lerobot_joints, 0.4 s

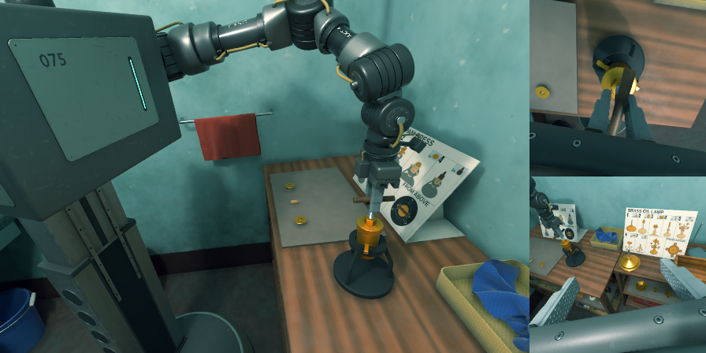R joints 37 100 -27 110 -34 33 -100, 488 -465 527, 62 63 -47, 74 -67 7, 110. L joints 101 13 -126 77 -59 18 -9, 605 177 238, 0 1 -100, 26 -96 -1, 19. Torso joints 843. Base. Camera 534 -342 586, -30 83 -48, 95 30 -8
{"right_j1.pos": 37.2, "right_j2.pos": 100.0, "right_j3.pos": -27.3, "right_j4.pos": 109.6, "right_j5.pos": -33.6, "right_j6.pos": 33.3, "right_j7.pos": -100.2, "right_grip.pos": 100, "left_j1.pos": 101.4, "left_j2.pos": 12.8, "left_j3.pos": -126.4, "left_j4.pos": 77.1, "left_j5.pos": -59.4, "left_j6.pos": 18.0, "left_j7.pos": -9.2, "left_grip.pos": 18, "t1.pos": 842.5, "forward.pos": 0.0, "left.pos": 0.0, "turn_left.pos": 0.0}

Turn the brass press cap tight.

{"right_j1.pos": 37.2, "right_j2.pos": 100.0, "right_j3.pos": -27.5, "right_j4.pos": 109.6, "right_j5.pos": -33.4, "right_j6.pos": 33.3, "right_j7.pos": -100.2, "right_grip.pos": 100, "left_j1.pos": 102.2, "left_j2.pos": 13.3, "left_j3.pos": -125.8, "left_j4.pos": 77.8, "left_j5.pos": -59.7, "left_j6.pos": 18.4, "left_j7.pos": -9.1, "left_grip.pos": 25, "t1.pos": 842.6, "forward.pos": 0.2, "left.pos": 0.0, "turn_left.pos": 0.0}
